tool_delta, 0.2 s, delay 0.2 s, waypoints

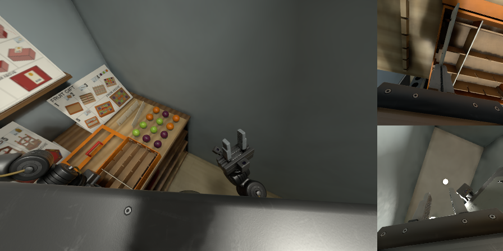R 122 302 159, -29 -94 19, -84 15 -51, 40. L -423 657 80, 7 100 -5, 46 1 89, 2. Base. Camera 783, 0 83 56, 100 0 0

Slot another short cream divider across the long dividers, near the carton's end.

R500500500 L499500518500505500498
